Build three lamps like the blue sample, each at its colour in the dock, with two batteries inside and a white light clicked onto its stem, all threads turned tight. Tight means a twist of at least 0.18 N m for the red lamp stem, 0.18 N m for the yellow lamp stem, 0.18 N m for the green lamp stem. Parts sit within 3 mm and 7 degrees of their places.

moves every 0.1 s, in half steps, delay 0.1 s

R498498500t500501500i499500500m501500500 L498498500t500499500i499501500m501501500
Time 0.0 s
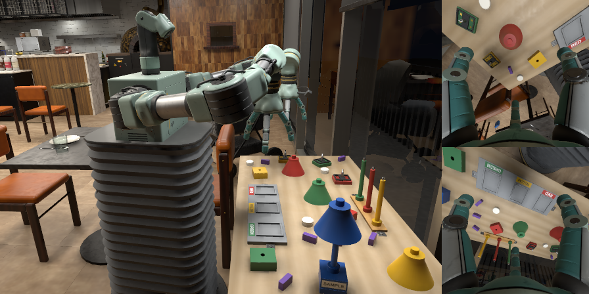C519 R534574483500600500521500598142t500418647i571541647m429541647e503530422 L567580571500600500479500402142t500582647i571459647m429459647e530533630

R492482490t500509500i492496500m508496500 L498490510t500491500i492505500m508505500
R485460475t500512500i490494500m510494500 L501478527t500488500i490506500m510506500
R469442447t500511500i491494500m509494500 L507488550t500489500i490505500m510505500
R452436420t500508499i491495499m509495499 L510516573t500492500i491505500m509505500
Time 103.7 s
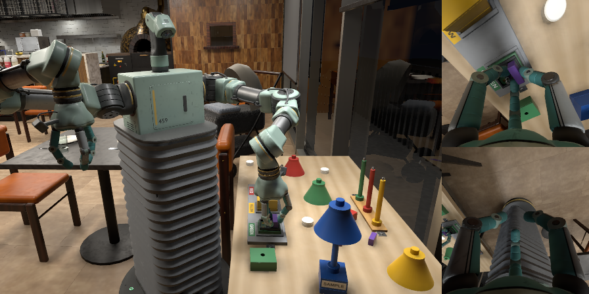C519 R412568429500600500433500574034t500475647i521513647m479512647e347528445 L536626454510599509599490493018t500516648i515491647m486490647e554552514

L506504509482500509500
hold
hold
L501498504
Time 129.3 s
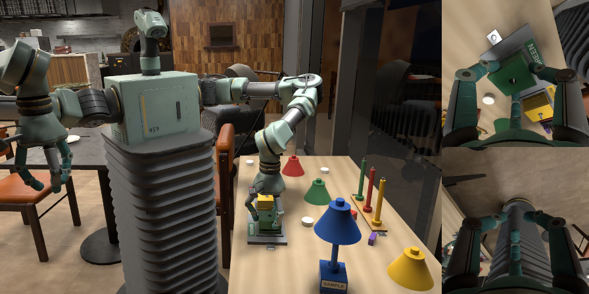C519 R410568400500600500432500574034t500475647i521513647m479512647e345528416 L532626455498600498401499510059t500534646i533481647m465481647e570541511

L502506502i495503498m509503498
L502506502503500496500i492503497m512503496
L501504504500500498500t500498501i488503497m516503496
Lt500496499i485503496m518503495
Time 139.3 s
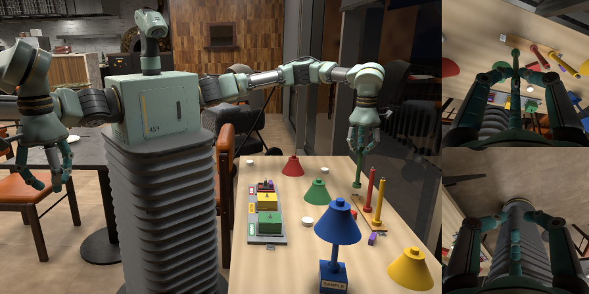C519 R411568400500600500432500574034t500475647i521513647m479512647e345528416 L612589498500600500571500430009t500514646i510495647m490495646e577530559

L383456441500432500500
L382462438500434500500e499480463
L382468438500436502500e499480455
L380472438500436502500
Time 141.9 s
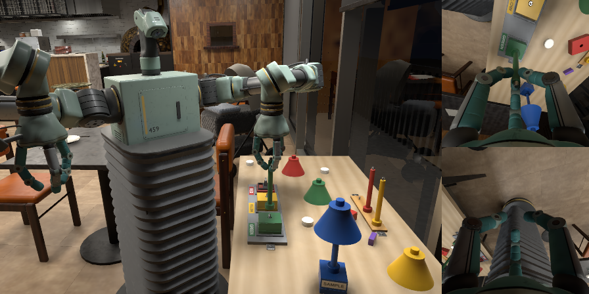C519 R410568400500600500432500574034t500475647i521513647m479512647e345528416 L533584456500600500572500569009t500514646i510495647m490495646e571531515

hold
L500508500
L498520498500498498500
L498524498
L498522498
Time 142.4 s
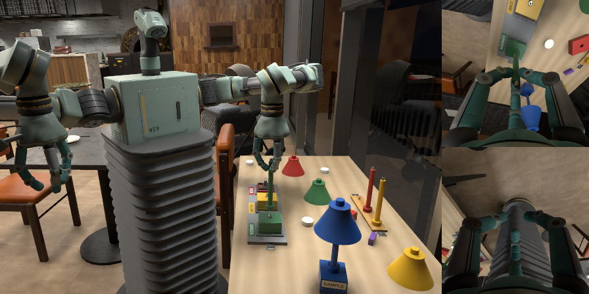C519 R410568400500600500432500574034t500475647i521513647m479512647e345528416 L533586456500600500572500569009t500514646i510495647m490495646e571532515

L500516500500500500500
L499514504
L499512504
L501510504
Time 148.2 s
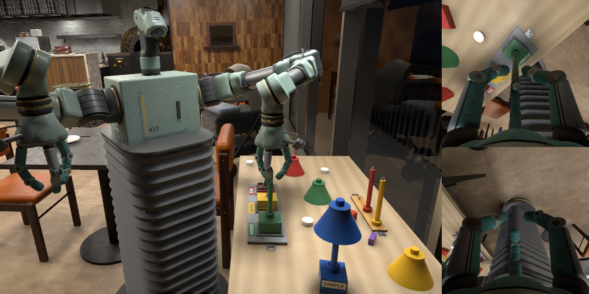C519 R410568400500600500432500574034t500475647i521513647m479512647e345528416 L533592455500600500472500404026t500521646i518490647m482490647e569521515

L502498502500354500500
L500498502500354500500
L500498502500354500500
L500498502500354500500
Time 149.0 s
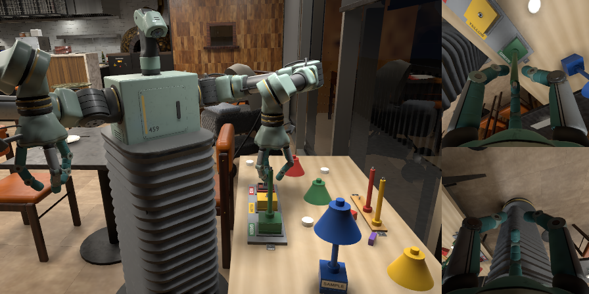C519 R410568400500600500432500574034t500475647i521513647m479512647e345528416 L533592455500600500598500482026t500521646i518490647m482490647e570529515

L502498502498354500500
L500498502498354500500e501526494
L499498504498354500500
L499498504500362500500
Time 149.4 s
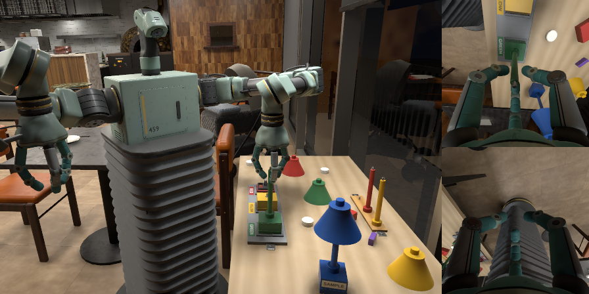C519 R410568400500600500432500574034t500475647i521513647m479512647e345528416 L534592455500600500580500560026t500521646i518490647m482490647e571534515

L500498502500400500500
hold
hold
hold
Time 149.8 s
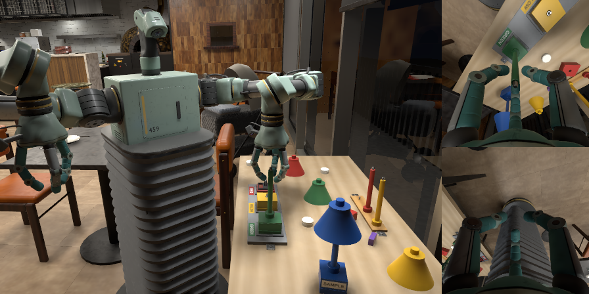C519 R410568400500600500432500574034t500475647i521513647m479512647e345528416 L534592455501600500538499592026t500521646i518490647m482490647e571537514

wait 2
Lt500493501i495503500m504502500
Lt500490501
Lt500495500i495503500m504503500
Lt500495500i494503500m505503500
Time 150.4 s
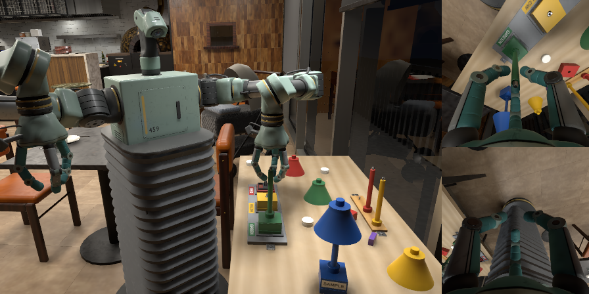C519 R410568400500600500432500574034t500475647i521513647m479512647e345528416 L534592455501600500537499593019t500516647i515492647m484491647e571537514

Lt500500499
Lt500498499i497501499m501501499
Lt500494497i492504495m506503496
Lt500488494i487507491m511506493
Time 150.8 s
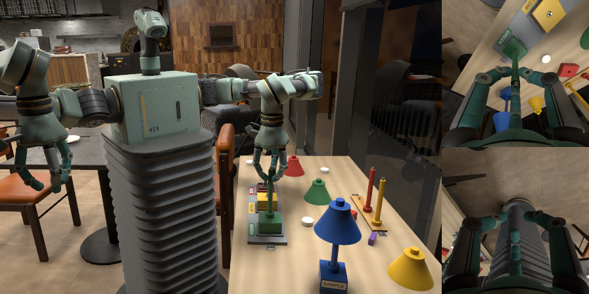C519 R410568400500600500432500574034t500475647i521513647m479512647e345528416 L533592455501600500538499593012t500514647i512493648m488493646e571537514

Lt500486493i484510489m514508491
Lt500491495i490507493m509505495
L501496504t500492496i490507494
L503496505
L503496505500524500500
L503496505500568500500
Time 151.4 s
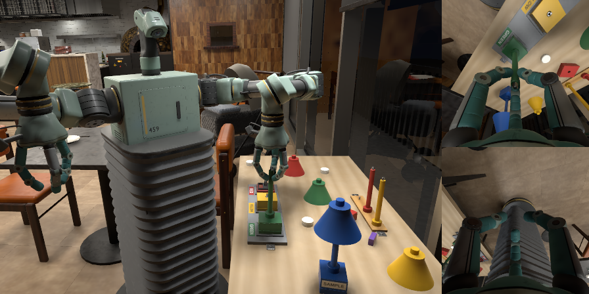C519 R410568400500600500432500574034t500475647i521513647m479512647e345528416 L534592455501600500538499593009t500512646i511493646m489494645e571537514

L501496504500608500500
L501496504500632502500
L500498502500640502500
L500496502500642500500t500491496i490510494
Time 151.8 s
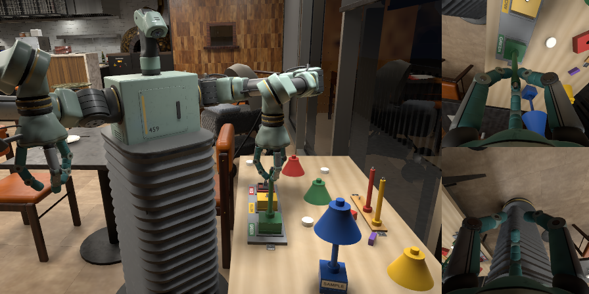C519 R410568400500600500432500574034t500475647i521513647m479512647e345528416 L534592455500600500583500556009t500512646i510492646m489495645e571534515

L500496502500642500500t500490495i489511492m511505494
L500496502500642500500t500488494i488512491m513506493
L502498502500644500500i487512490m514506492
L501496504500644500500
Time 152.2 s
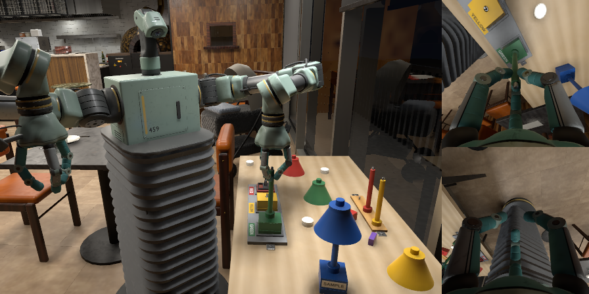C519 R410568400500600500432500574034t500475647i521513647m479512647e345528416 L534592455500600500598500479009t500512646i510493646m489495645e571530515

L499496504500644500500i488513491
L499496504500644500500
L500496502500644500500
L502496502500644500500
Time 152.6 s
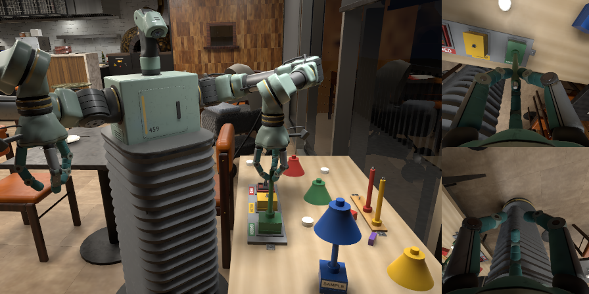C519 R410568400500600500432500574034t500475647i521513647m479512647e345528416 L534592455500600500551500414009t500512646i510493646m489495645e570526516

L500496502500642500500
L501496504500642500500
L499496504500642500500
L501496504500644500500i488514491m514505493
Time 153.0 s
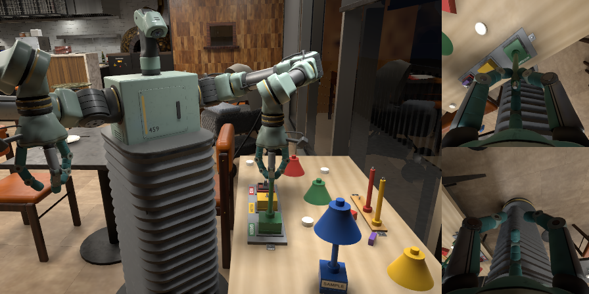C519 R410568400500600500432500574034t500475647i521513647m479512647e345528416 L534592455500600500472500404009t500512646i510493646m489495645e569523516

L500496502500644500500
L502496502500644500500
L500496502500644500500
L502496502500644500500
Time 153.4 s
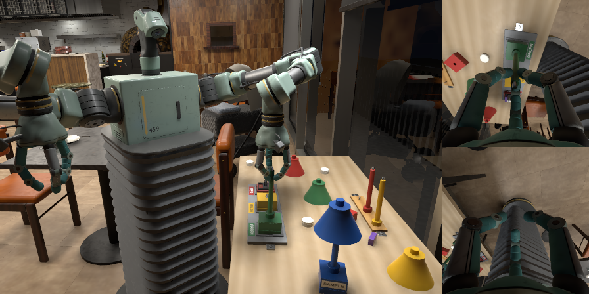C519 R410568400500600500432500574034t500475647i521513647m479512647e345528416 L534592455500600500411500455009t500512646i511493646m489495645e568520516

L500496502500644500500
L502496502500642500500
L499496504500642500500t499487493i488515490e491480496
L499496504500644500500
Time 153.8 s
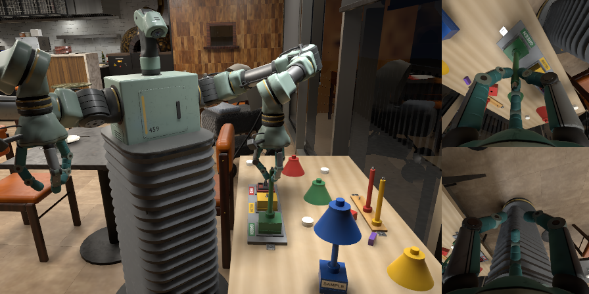C519 R410568400500600500432500574034t500475647i521513647m479512647e345528416 L534592455500600500406500534009t500512646i511493646m489495645e567518516

L499496504500644500500
L500496502500644500500
L502496502500618500500
L502496502500576500500
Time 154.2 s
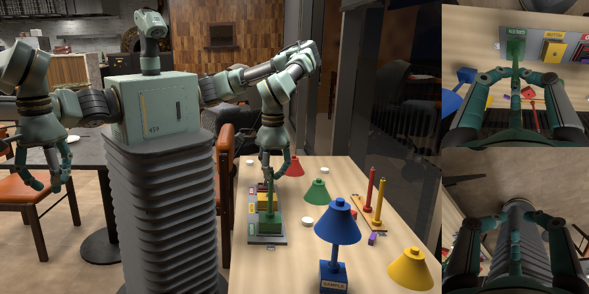C519 R410568400500600500432500574034t500475647i521513647m479512647e345528416 L534592455500600500460500592009t500512646i511494646m490495645e566515516

Lt499489495i490513492m511503495
Lt499491496i492511494m508502496
hold
Lt499490495m507503496
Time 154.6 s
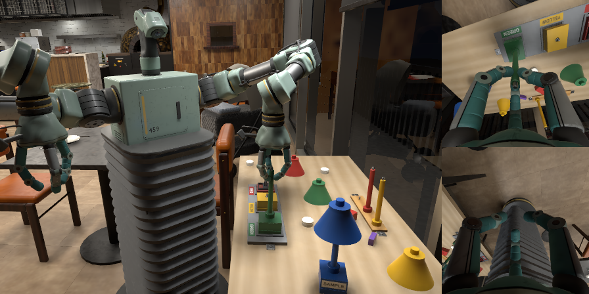C519 R410568400500600500432500574034t500475647i521513647m479512647e345528416 L534592455500600500482500598009t500513647i512495647m490494645e566514516

L499496504500492500500t500493496i493507495m506503497
L499496504500454500500t500498499i497502499m502501499
L499496504500410500500t500501500i500499500m499500500
L500496502500378500500t500502500i501498500m498499500
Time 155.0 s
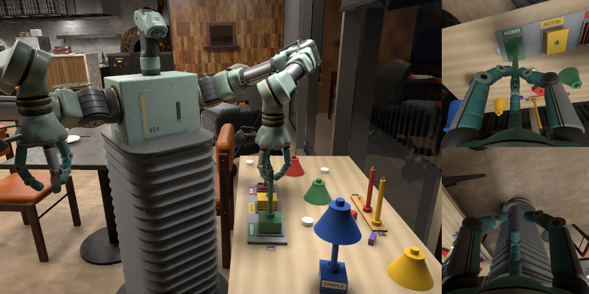C519 R410568400500600500432500574034t500475647i521513647m479512647e345528416 L534592455500600500470500595011t500514647i514496647m490493646e566514516

L502498502500364500500t500503500i502497500m497498500
L502498502500358500500t500504500i503497500m496498500
L502498502500356500500t500506500i505496500m494497501
L499498504500356500500t500505500i503496500
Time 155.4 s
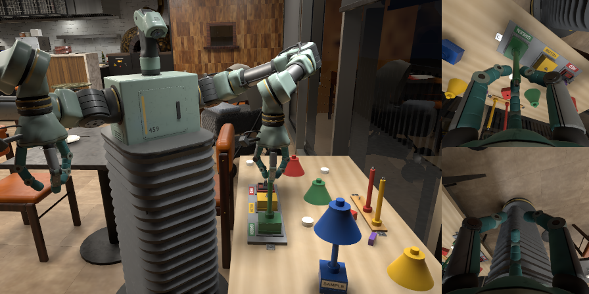C519 R410568400500600500432500574034t500475647i521513647m479512647e345528416 L534591455500600500412500548018t500518647i516493647m487492646e567516516

L499498504500356500500
L499498504498358498500t500500499m498499500
L499498504498358498500
L500498502500358500500
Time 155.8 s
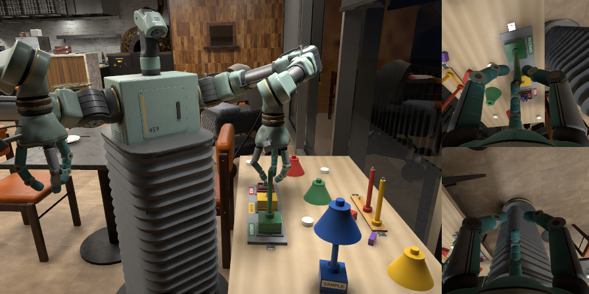C519 R410568400500600500432500574034t500475647i521513647m479512647e345528416 L534591455500600500405500468026t500522647i518490647m483490646e568518516

L502498502500356500500
L502498502500356500500e503512496
L501498504500356500500
L499498504498356500500
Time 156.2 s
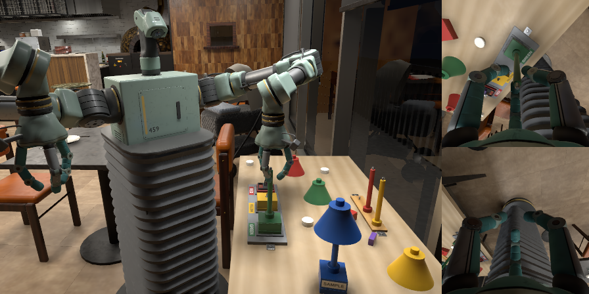C519 R410568400500600500432500574034t500475647i521513647m479512647e345528416 L534592455500600501458501409026t500521646i518490647m482489646e568521516

L499498504498356500500
L500498502500356500500
L502498502500358500500
L502498502500358500500
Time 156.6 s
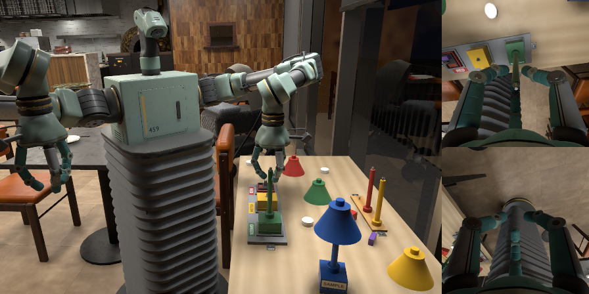C519 R410568400500600500432500574034t500475647i521513647m479512647e345528416 L534592455500600500538500407026t500521646i518490647m482489646e569524516

L500498502500356500500
L499498504500356500500
L499498504500356500500
L499498504500358500500
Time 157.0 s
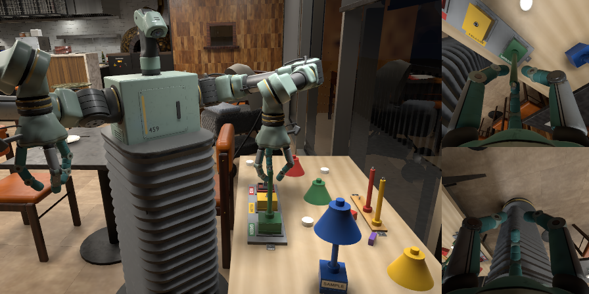C519 R410568400500600500432500574034t500475647i521513647m479512647e345528416 L534591455500600500593500464026t500521646i518490647m482489646e570527516

L500498502500358500500
L502498502500356500500
L502498502500356500500
L502498502500356498500
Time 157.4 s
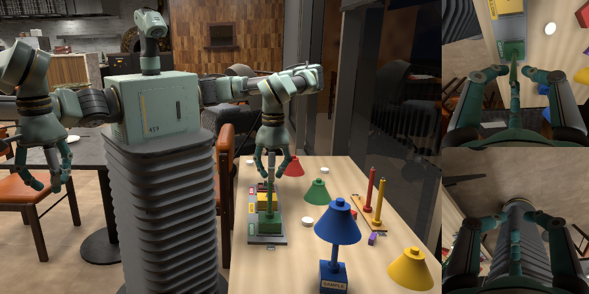C519 R410568400500600500432500574034t500475647i521513647m479512647e345528416 L534591455500600500590500544026t500521646i518490647m482489646e571532515

L499498504500364500500
L499498504500402500500
hold
L500498502500480500500
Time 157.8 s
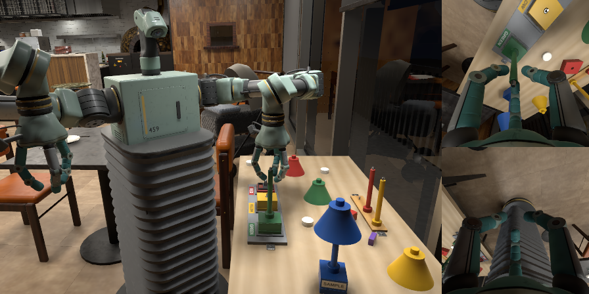C519 R410568400500600500432500574034t500475647i521513647m479512647e345528416 L534592455500600500541500591026t500521646i518490647m482489646e571536515

hold
hold
hold
Lt500493500i494503499m506504500
Lt500490500m508505500
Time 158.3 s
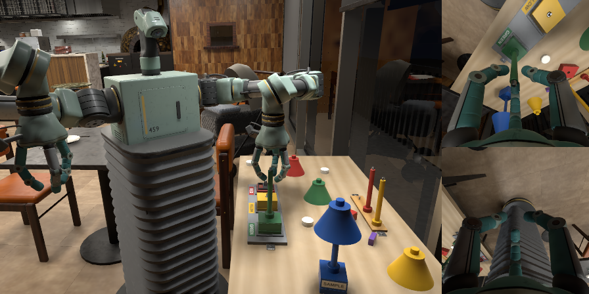C519 R410568400500600500432500574034t500475647i521513647m479512647e345528416 L534592455500600501537499593026t500521646i518490647m482489646e571537515

Lt500493500m504502500
Lt500496500i498501500m504502500
L501498504t500499499i496502498m503502498
Lt500496497i492505495m507504496
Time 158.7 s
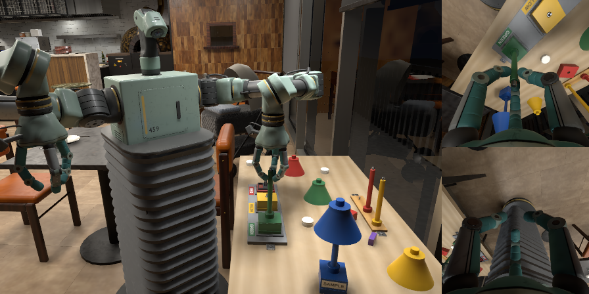C519 R410568400500600500432500574034t500475647i521513647m479512647e345528416 L534592455500600501537499593013t500513646i514492647m488493646e571537515

Li492505496
Lt500496498
L500496502498524500500t500495498i491505496m506503497
L500496502498568500500t500494497i490506494m508504495
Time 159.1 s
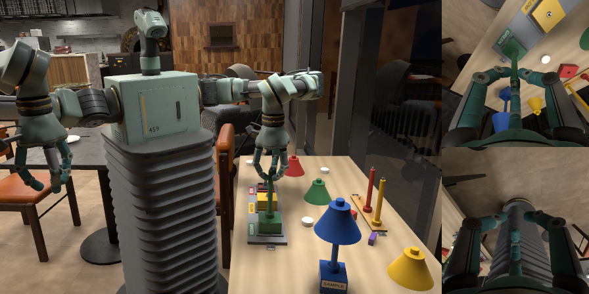C519 R410568399500600500432500574034t500475647i521513647m479512647e345528416 L534592455500600501537499593010t500512645i513492646m490494645e571537515

L502496502500608500500m508504496
L501496504500632500500i491507495e496466501
L502496502500640500500i492508495
L499496504500642500500t500493497i492509495m510503495
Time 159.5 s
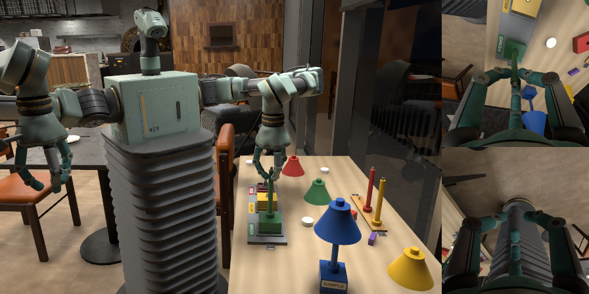C519 R410568400500600500432500574034t500475647i521513647m479512647e345528416 L534592455500600500582500557009t500512645i511491646m490496645e571534515

L499496504500644500500t500492496i490510494m511504494
L499498504500644500500t500491495i489511492m513504493
L499496504500644500500t500490495i488512492
L500498502500642500500m514504493
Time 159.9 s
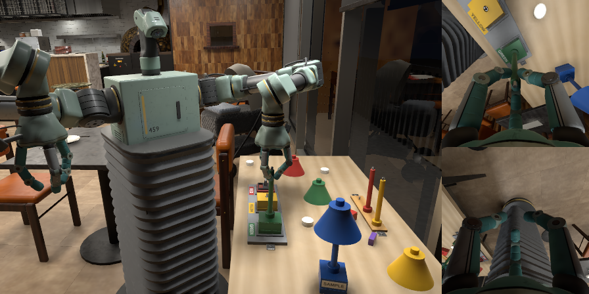C519 R410568400500600500432500574034t500475647i521513647m479512647e345528416 L534592455500600500598500479009t500512645i511492646m490496645e570529516

L502496502500642500500
L502498502500644500500
L501498504500644500500
L499498504500644500500
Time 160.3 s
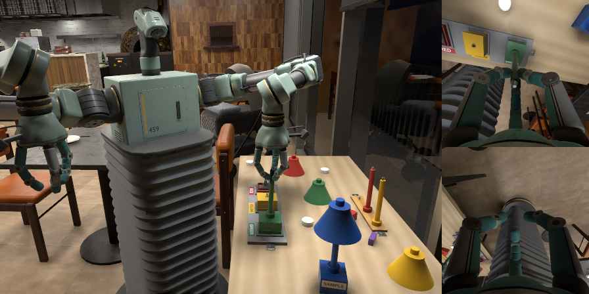C519 R410568400500600500432500574034t500475647i521513647m479512647e345528416 L534592455500600500552500414009t500512645i512492646m491496645e570525516

L499498504500644500500
L502496502500644500500
L502496502500642500500i489512492
L502496502500642500500
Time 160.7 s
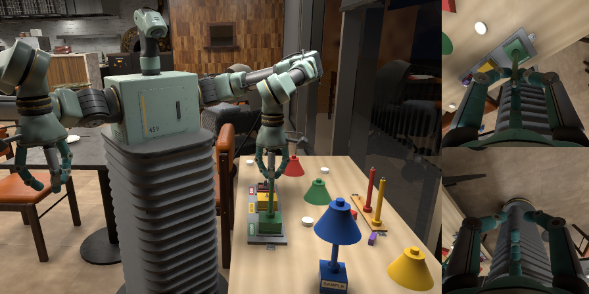C519 R410568400500600500432500574034t500475647i521513647m479512647e345528416 L534592455500600500472500404009t500512645i512492646m491496645e569522516

L502498502500642500500
L500498502500644500500
L500498502500644500500
L499498504500644500500
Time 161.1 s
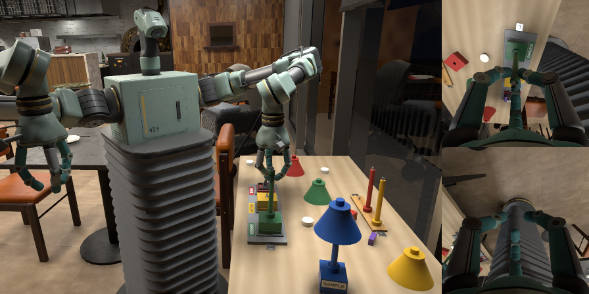C519 R410568400500600500432500574034t500475647i521513647m479512647e345528416 L534592455500600500411500454009t500512645i512493646m491496645e568519516

L502498502500644500500
L501496504500644500500i488512491m513503493
L502496502500644500500
L500496502500644500500
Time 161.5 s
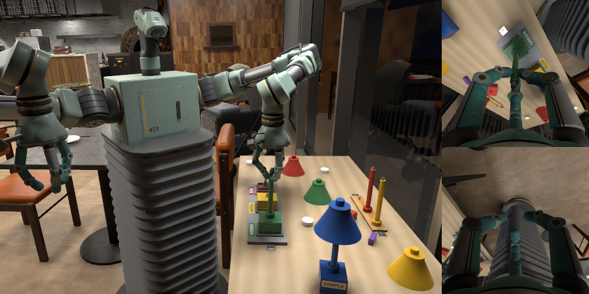C519 R410568400500600500432500574034t500475647i521513647m479512647e345528416 L534592455500600500406500533009t500512645i512493646m491495645e567517516

L500496502500644500500
L500496502500642500500
L499496504500618500500
L501496504500576500500
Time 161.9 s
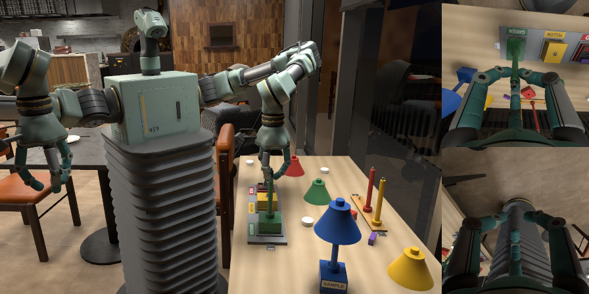C519 R410568400500600500432500574034t500475647i521513647m479512647e345528416 L534592455500600500459500591009t500512645i513493646m491495645e567515516

Lt500492496i490511493m510503495
Lt500494497i493509495m507502497
hold
L500496502i492509494m507502496
